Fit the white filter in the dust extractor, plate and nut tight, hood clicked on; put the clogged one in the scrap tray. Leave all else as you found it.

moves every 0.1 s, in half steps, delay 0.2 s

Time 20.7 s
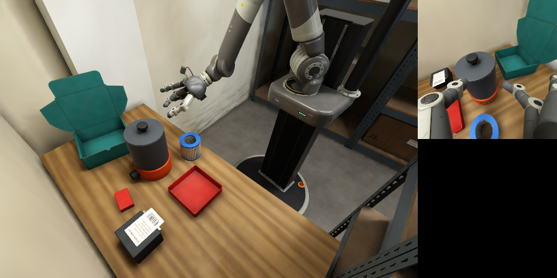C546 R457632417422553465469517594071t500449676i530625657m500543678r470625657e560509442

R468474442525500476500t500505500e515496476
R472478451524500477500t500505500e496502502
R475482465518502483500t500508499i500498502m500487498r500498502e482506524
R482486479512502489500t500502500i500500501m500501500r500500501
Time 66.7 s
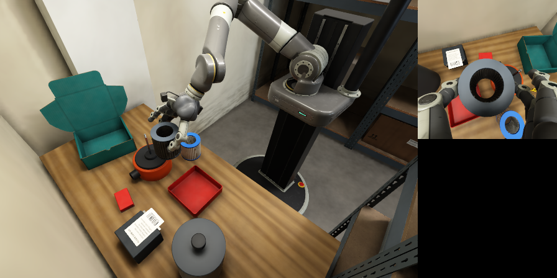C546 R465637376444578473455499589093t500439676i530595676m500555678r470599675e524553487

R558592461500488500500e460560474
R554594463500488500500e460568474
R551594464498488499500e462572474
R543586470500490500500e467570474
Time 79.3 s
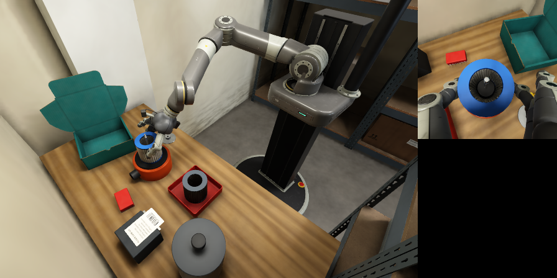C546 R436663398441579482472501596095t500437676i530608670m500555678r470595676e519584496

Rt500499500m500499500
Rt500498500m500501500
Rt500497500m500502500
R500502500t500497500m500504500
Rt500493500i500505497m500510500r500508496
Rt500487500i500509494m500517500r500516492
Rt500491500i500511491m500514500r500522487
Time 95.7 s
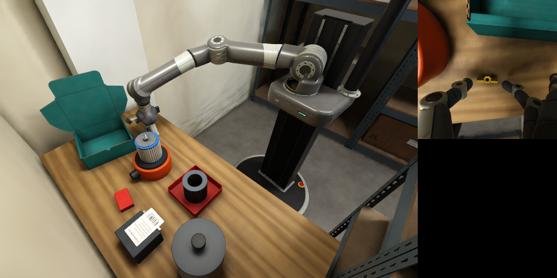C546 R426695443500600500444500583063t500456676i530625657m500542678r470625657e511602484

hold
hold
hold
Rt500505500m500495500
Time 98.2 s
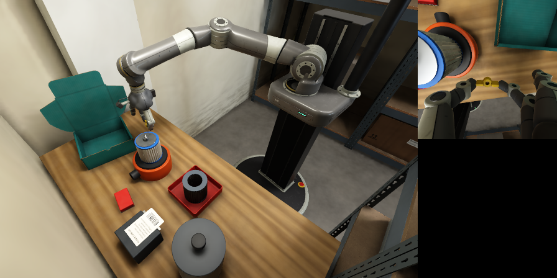C546 R429655427499600501444499583045t500465676i530600675m500533678r470600674e512576480

R518442416
R519470408i500497501
R517490414
R515498429
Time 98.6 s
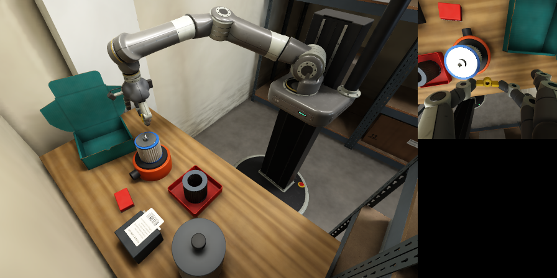C546 R432639411499600500444499583045t500465676i530599674m500533678r470595676e511568469

R510502454i500497501
R505510477
R501512491
R501508498
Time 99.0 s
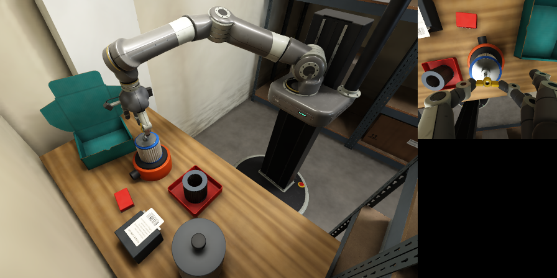C546 R435639397500600501444499583045t500465676i530595676m500533678r470595676e509568462

hold
R500500500
hold
hold
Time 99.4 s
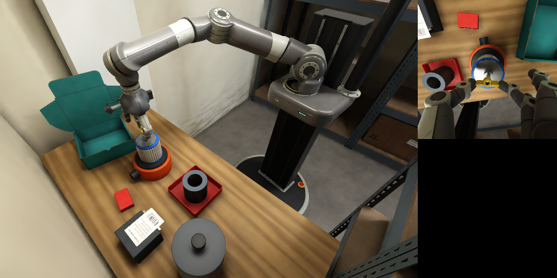C546 R435640397500600500444499583045t500465676i530594676m500533678r470595676e509568462

hold
R501504503
R500508504e498512506
R498512503
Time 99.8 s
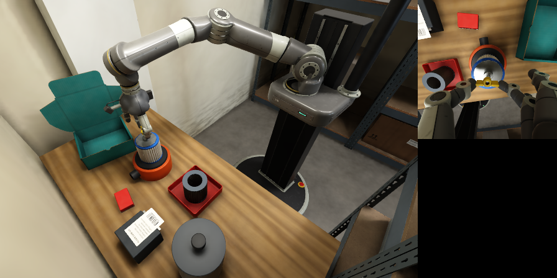C546 R435641397500600500444500583045t500465676i530594676m500533678r470595676e509568462

R499512502
R500510500
R500512500
R500512500
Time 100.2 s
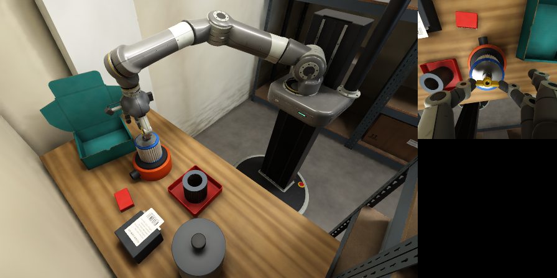C546 R435643397500600500444500583045t500465676i530594676m500533678r470595676e508571463

R500510500
hold
hold
hold
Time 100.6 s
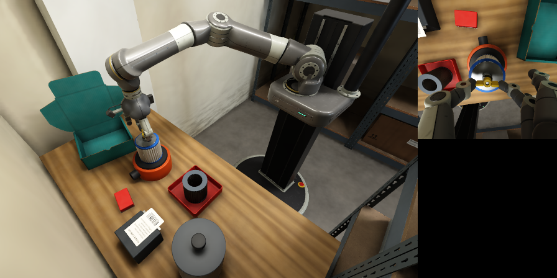C546 R435645397500600501444499583047t500464676i530594676m500534679r470595676e508571463

Rt500505499m500492498
Rt500501500m500500501
Rt500498500m500501500
Rt500497500m500503500
R500502500t500496500m500504500
Rt500493500i500509496m500507500r500508496
Ri500519490r500517491
Rt500496500i500520489r500520488
Ri500516489r500519487
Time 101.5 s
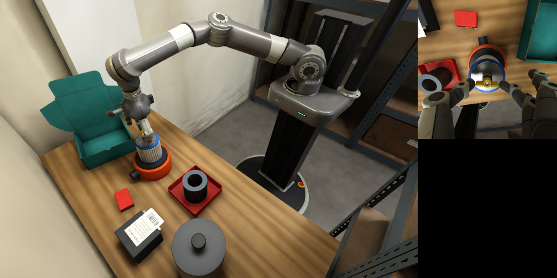C546 R435646397500600501444499583057t500459676i530599674m500539678r470599675e508572463

Ri500511491
R506498506i500509492r500509493
R516498520r500505495
R513498532i500504497
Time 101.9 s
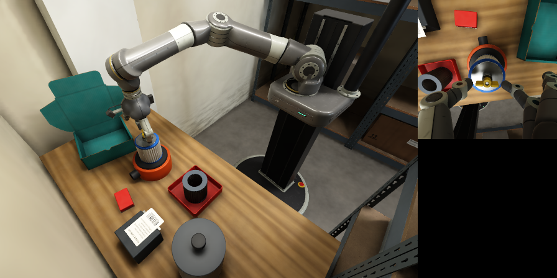C546 R435646397500600500444499583062t500456676i530619662m500541678r470620661e508571464

R497500538r500502498
R480502520
R473502487498502499500
R466500471
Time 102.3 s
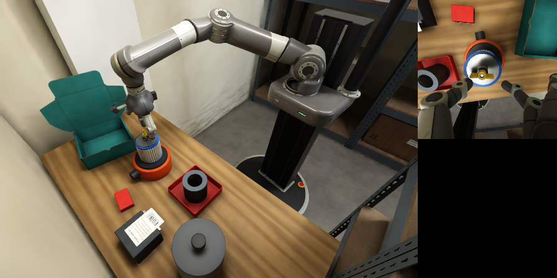C546 R435645404500600500444500583062t500456676i530625657m500541678r470625657e510571468

R456500479
R454500502
R459502524
R473502539
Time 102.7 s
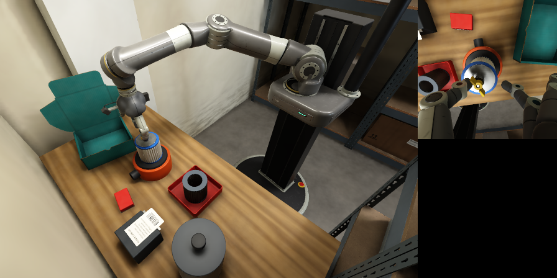C546 R428645400501600500445501583063t500455676i530624657m500541678r470625657e507575458

R490500548t500502500
R510498547e510496551
R532498539t500503500
R546500520t500503499
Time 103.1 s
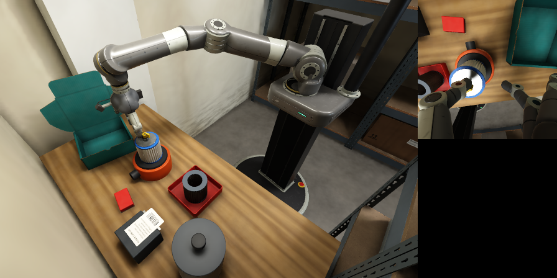C546 R424646409500600499445500584063t500455676i530624657m500541678r470625657e507576463

R552500497
R544500476
R529500462
R509500452t500497501
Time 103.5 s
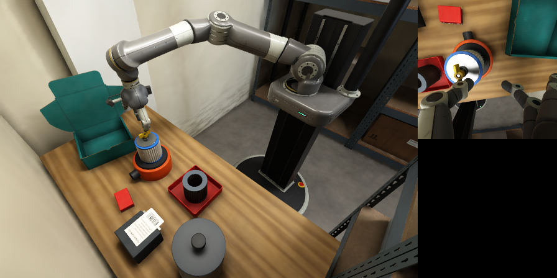C546 R432646411499600500445500584059t500459675i530624657m500541678r470625657e511571472

R489502450
R471502463t500496501
R458502480
R452500500t500497500
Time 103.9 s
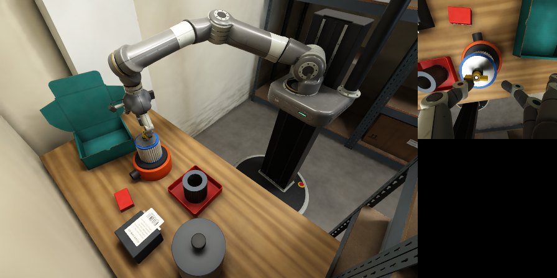C546 R433646402500600500445500583060t500458676i530624657m500541678r470625657e508572464

R456500521
R471500538
R489500550t500502500
R509500549t500503500e508498550
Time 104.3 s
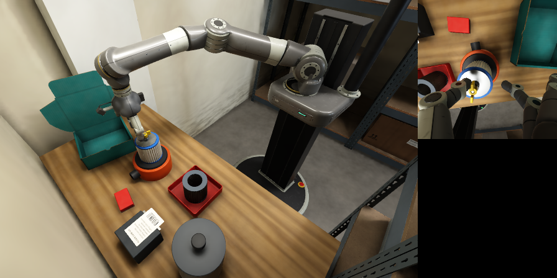C546 R424646403501600500445501583065t500453676i530624657m500541678r470625657e506576458

R529500540t500504500
R545500522
R551498502t500502500
R546500480
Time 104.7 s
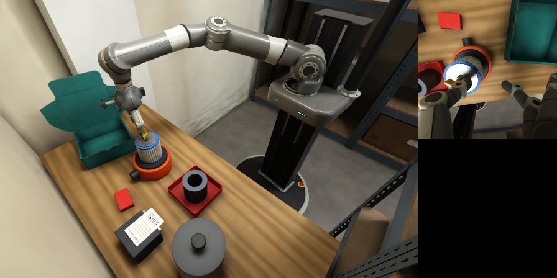C546 R426646412500600500446500584062t500456676i530624657m500541678r470625657e509574469

R532500461
R513500454t500498500
R491502451
R473502461t500497500
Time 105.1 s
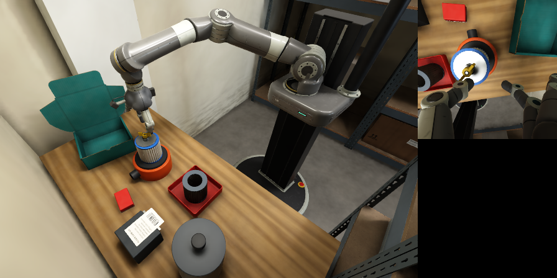C546 R435646407499600500445500584059t500459676i530624657m500541678r470625657e510571470

R458500476
R453500499t500497500
R457500520
R467502536
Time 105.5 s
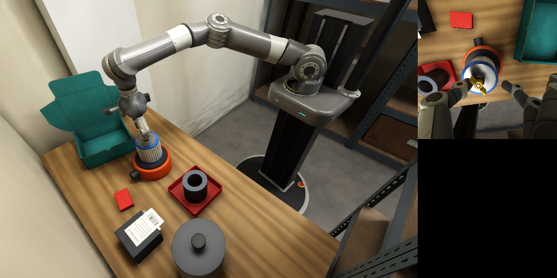C546 R428646400500600500445501583063t500456676i530624657m500541678r470625657e507574459

R484500547t500502500e501510524
R507500549
R527500543t500504500
R545500526
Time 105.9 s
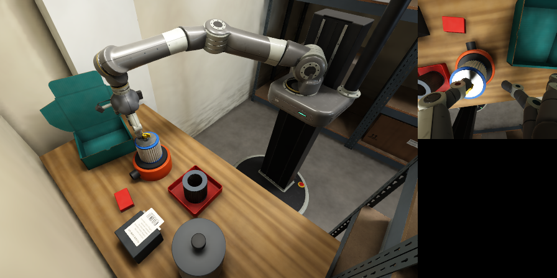C546 R423646407500600499445501584065t500453676i530624657m500541678r470625657e507576462

R550498503
R545502481
R535502463t500499500
R516500453
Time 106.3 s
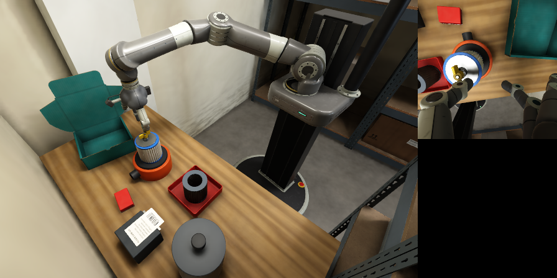C546 R432646412499600500445500584060t500458676i530624657m500541678r470625657e510572472

R494500449t500498500
R474500460t500497500
R458500476
R453500496
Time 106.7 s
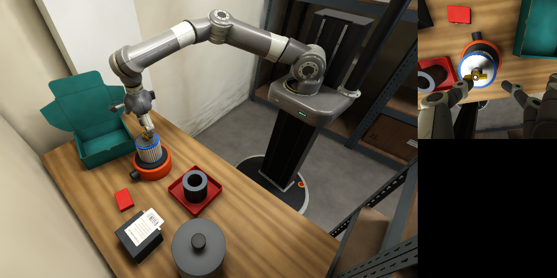C546 R433646402500600500445500583060t500458676i530624657m500541678r470625657e508572464

R456502517t500499500
R469502535
R484500547t500502500
R504498550e507500545
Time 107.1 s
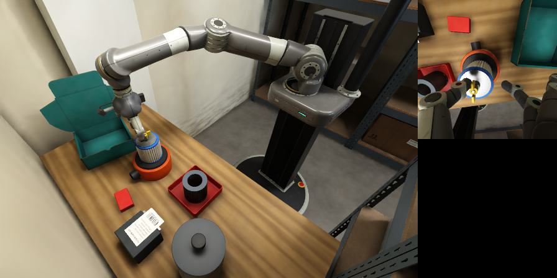C546 R424647402501600500445501583065t500454676i530624657m500541678r470625657e506576458

R524500544t500504500
R542500527
R550498508t500502500
R547500485
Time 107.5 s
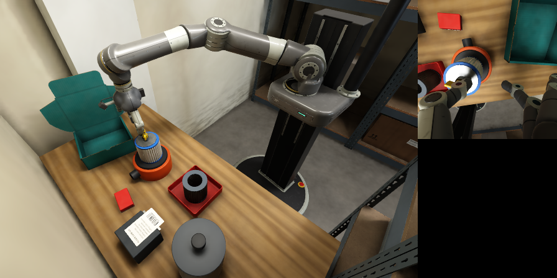C546 R426647412500600500446500584062t500456676i530624657m500541678r470625657e509574468

R536502466
R517500454t500498500
R497500448
R484500459t500497500
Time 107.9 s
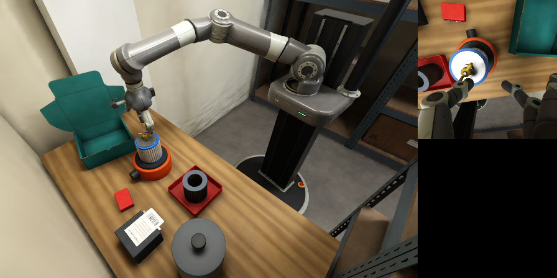C546 R434647408499600500445500584059t500459676i530624657m500541678r470625657e510571470

R477502473
R481500481500500500500t500497500
R494500475
R510500478502500501500
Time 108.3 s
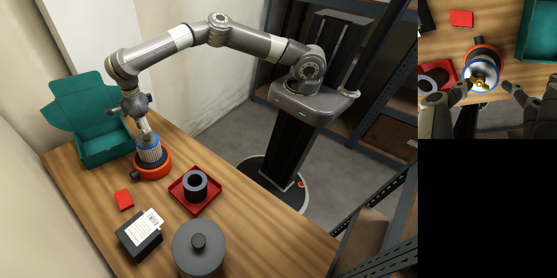C546 R431647400500600500445500583062t500456676i530624657m500541678r470625657e508573462

R523502491
R523500505t500501500
Re502502515
hold
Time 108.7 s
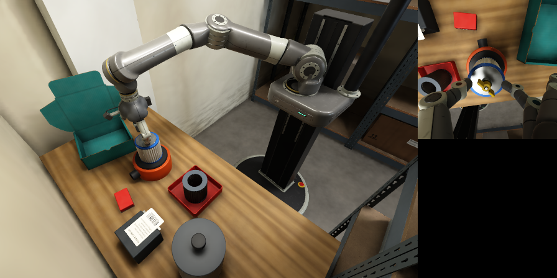C546 R434647396500600501444499583063t500455676i530624657m500541678r470625657e508571462

hold
hold
hold
hold
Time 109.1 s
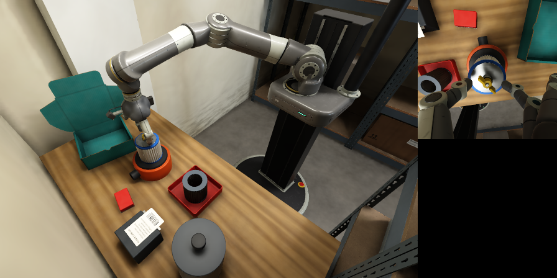C546 R435647397500600500445500583062t500456676i530624657m500541678r470625657e508572463

Rt500504500m500495500
Rt500512500m500488500
Rt500512500m500488500
Rt500512500m500487500
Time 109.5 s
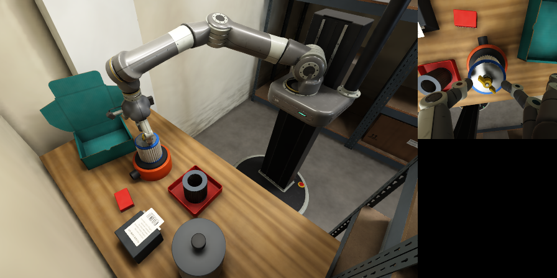C546 R435647397500600500445500583050t500462676i530624657m500534678r470625657e508572463

Rt500510500m500494500
Rt500505500m500495500
Rt500501500m500499500
Rt500506499i500499501m500489497r500497502
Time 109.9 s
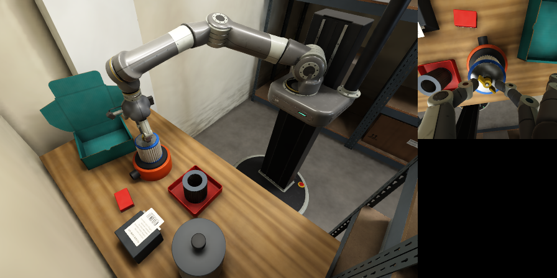C546 R435647397500600500445500583031t500472676i530624657m500526678r470625657e508572463

R501500498500506500500t500503500i500500499m500499500r500500501
R501500498500536500500t500507498i500499501m500490497r500498502
R500500500500570500500t500500501i500501499m500504501r500502499
R500500500500584500500i500504496
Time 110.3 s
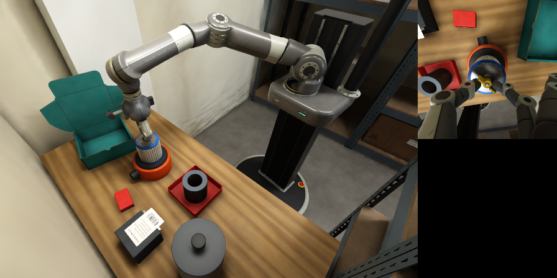C546 R435647397500600500455500589023t500475675i530622659m500521677r470623658e508571462

R500498500500586500500t500499501i500503497m500504501
R500500500500586500500m500503501e508474488
R500500500500586500500i500503497
R500500500502586501500
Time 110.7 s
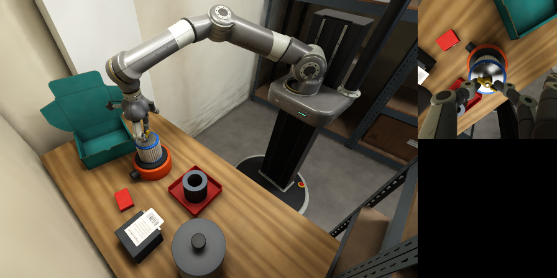C546 R435647397500600500518500598026t500474676i530622659m500524678r470625657e510564459

R500500500502586501500e507478485
R500500500500582500500e502494497
R499500502500576500500t500500499e500506504
R501500503500568500500e500504504
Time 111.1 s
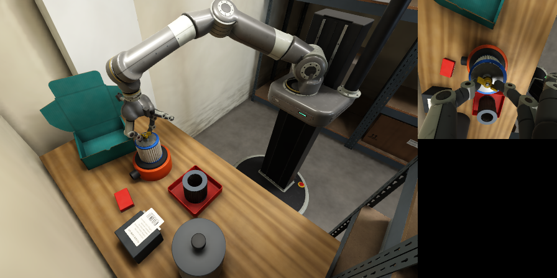C546 R435647397500600500573500569028t500474676i530622659m500524678r470625657e511560457

R501500503500560500500
R499500502500552500500e501498498
R499500502500542500500e497508505
R499500502500526500500t500502499
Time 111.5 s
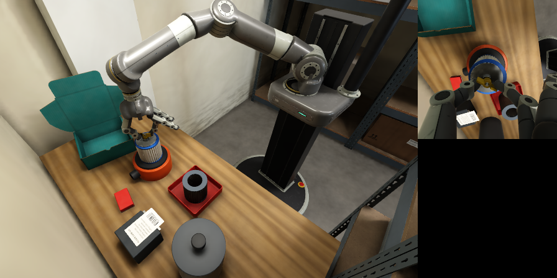C546 R435647397500600501595500532028t500473676i530622659m500524678r470625657e511560457

Rm500501500
Rm500499500
Ri500503498m500498500
Rt500503499i500503497m500495499
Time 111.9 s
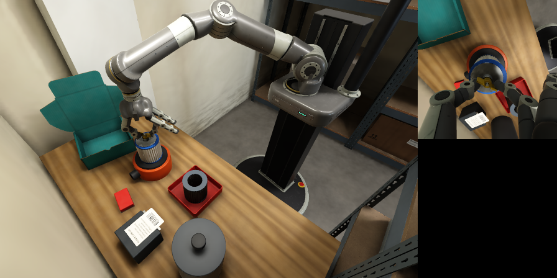C546 R435647397500600501597499523028t500473676i530622659m500525678r470625657e511561457

Rt500498500i500502498m500501500
Rt500489500m500511500
Rt500483500m500518500
Rt500482500m500519500
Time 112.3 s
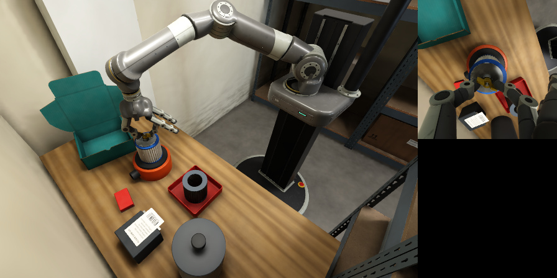C546 R435647397500600501597499523030t500471676i530625657m500525678r470625657e511561457

Rt500488500
Rt500495500m500504500
hold
hold
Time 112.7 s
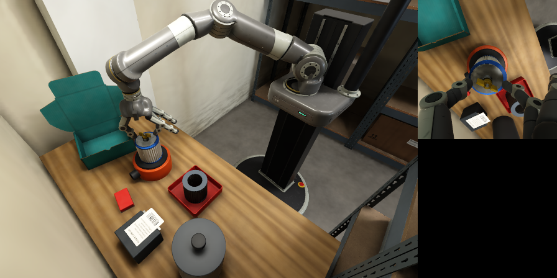C546 R435647397500600501598500521065t500455676i530625657m500543678r470625657e511561457

hold
R501482498
R502464497
R509456489498492503500
R521460475497480505500
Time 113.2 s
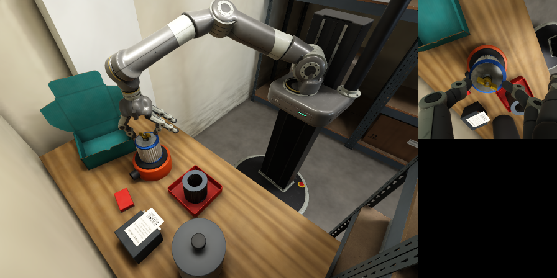C546 R435643397500600500598500521065t500455676i530625657m500543678r470625657e512559457

R535464453495464508500e514480519
R548468431491450513500e514482523
R559472419492440516500e514482523
R566476412494436520500e511486516
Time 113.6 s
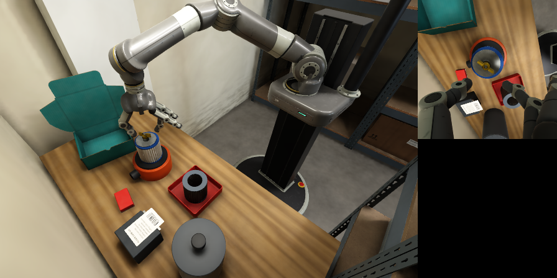C546 R442636387493600495589508545065t500455676i530625657m500543678r470625657e515554460

R568484408495434523500
R568494408497434524500
R565500409498438525500e494506494
R566508407502438527500e490512486
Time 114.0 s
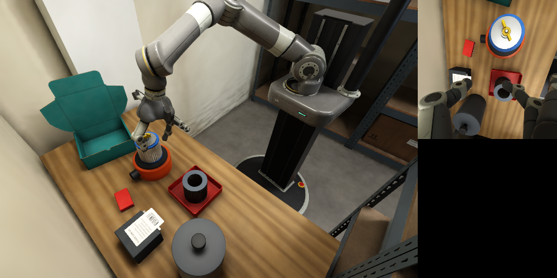C546 R456632367481597486554522581065t500455676i530625657m500543678r470625657e516552462

R566516407503440528500e488514478
R568520408502440530500e488516471
R567520410504440531500e486520470
R566522411504442531500e485524464
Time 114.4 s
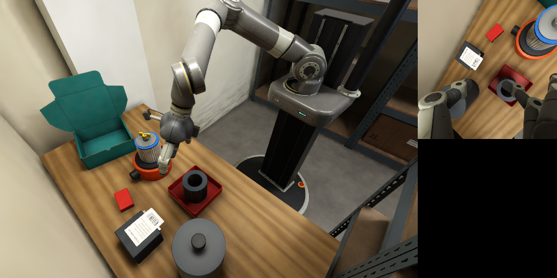C546 R470635346469592477506526596065t500455676i530625657m500543678r470625657e514554457

R564522410501442532500e484528461
R564522410501440532500e484532459
R563522412504442531500e483536456
R561522415504444531500e485538453
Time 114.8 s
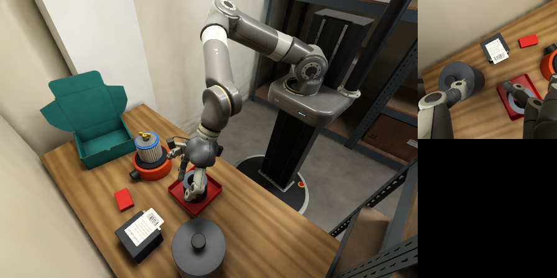C546 R485639326461584463457519588065t500455676i530625657m500543678r470625657e510560448

R552520426503452525500e488534459
R542516441502460520500e493528467
R529512459500470514500e495522478
R519508474501482510500e495518485
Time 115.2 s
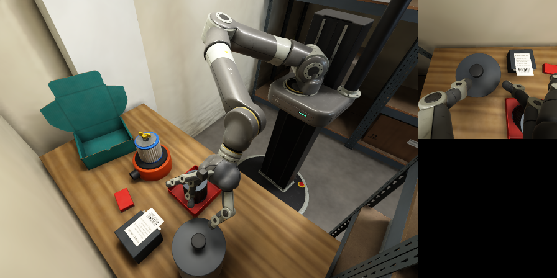C546 R496643309461578451425504566065t500455676i530625657m500543678r470625657e508567438

R509502487500492504500e497508493
R502500497
hold
hold
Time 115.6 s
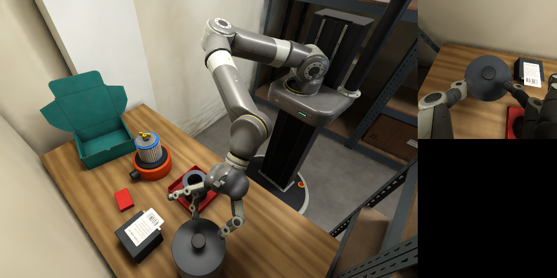C546 R499644305462576448419500559065t500455676i530625657m500543678r470625657e507569436

hold
R500500500
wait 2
R493512493500498500500
R485524486
R481536478
